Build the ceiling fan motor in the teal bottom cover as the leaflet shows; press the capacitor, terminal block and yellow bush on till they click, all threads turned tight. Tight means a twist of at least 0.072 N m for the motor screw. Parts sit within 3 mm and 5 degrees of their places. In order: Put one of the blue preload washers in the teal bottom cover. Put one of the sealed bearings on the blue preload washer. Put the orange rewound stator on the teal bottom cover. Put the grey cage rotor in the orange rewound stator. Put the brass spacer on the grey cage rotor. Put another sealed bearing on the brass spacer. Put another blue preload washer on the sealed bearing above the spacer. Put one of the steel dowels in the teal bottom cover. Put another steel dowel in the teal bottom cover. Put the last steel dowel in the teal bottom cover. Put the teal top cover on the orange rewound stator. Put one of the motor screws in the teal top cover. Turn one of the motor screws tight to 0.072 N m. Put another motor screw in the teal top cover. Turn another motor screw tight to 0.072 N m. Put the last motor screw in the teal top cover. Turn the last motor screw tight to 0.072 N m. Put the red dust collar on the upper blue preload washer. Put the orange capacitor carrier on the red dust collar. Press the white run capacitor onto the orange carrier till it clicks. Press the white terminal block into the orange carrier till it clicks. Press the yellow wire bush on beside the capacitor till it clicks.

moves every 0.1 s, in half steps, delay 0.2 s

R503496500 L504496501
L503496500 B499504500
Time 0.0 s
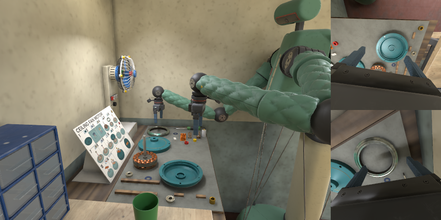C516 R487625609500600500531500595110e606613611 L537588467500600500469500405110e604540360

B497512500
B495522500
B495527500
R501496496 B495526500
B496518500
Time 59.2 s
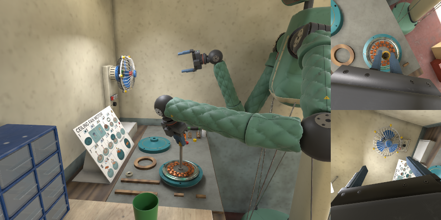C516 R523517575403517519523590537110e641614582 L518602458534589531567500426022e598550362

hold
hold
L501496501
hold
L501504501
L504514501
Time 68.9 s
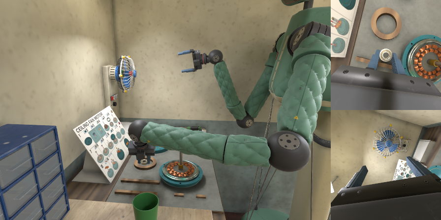C516 R523517575403516519523590537110e641615582 L477623459502589545600501495033e591569380

L593426487
L588432490
L582440490
L572452491
L557462492
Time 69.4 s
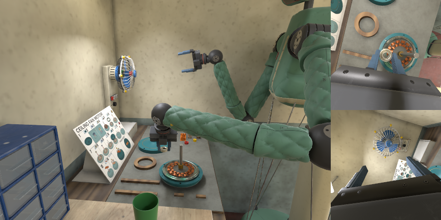C516 R523517575403516519523590537110e641614582 L502604456502589545600501495033e607552359

L538476496
L523486497
L513492499
hold
hold
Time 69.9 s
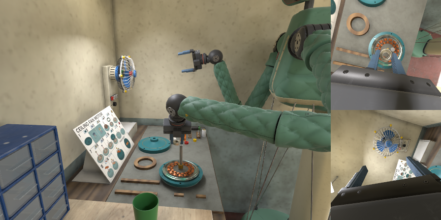C516 R523517575403516519523590537110e640614582 L513598454502589545600500495033e612544353

hold
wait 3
L506496506
L510496510
L514498514
L518498519
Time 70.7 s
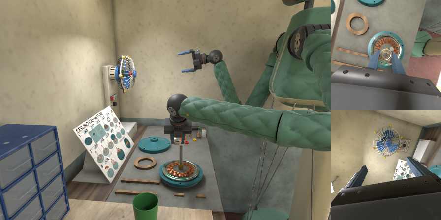C516 R523517575403517519523590537110e640614582 L513597454502589545600500495033e613544353

L520502520
L520506520
L515510513
L510512507
L506512503
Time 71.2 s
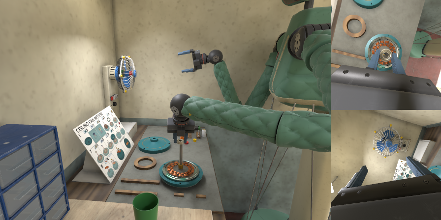C516 R523517575403516519523590537110e640614582 L517599458502589545600500495033e613546353

L504510501
L503504500
L503502500
hold
hold
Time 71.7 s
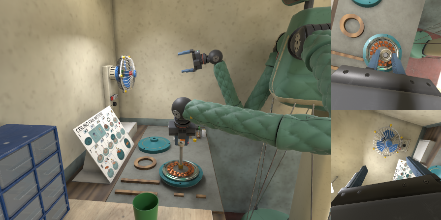C516 R523517575403517519523590537110e640614582 L518602459502589545600500495033e614547354

hold
L501502501
L501512501
L504528501
L504542501
L504554501
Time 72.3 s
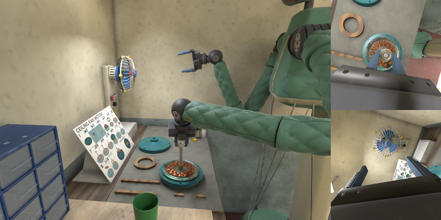C516 R523517575403516519523590537110e640614582 L518604459503589545600500495033e614548354

L503558500
L503558500
L503552503
L503540500
L503526500
